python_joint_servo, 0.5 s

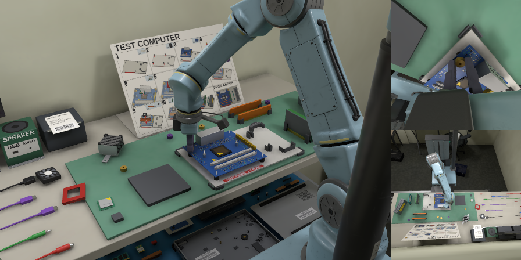R joints 8 29 26 113 -32 49 -37, 508 96 52, 0 0 -100, 81 -59 0, 16. Torso joints 463. Base. Camera -257 564 625, 73 -46 -50, -55 -84 -2
arm.servo_j([0.131, 0.514, 0.452, 1.969, -0.550, 0.847, -0.641])
arm.gripper.move(0.016)
torso.move(0.463)
base.move(0.000, 0.000, 0.000)

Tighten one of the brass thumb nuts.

arm.servo_j([-0.091, 0.498, 0.164, 1.936, -0.339, 0.833, 0.271])
arm.gripper.move(0.009)
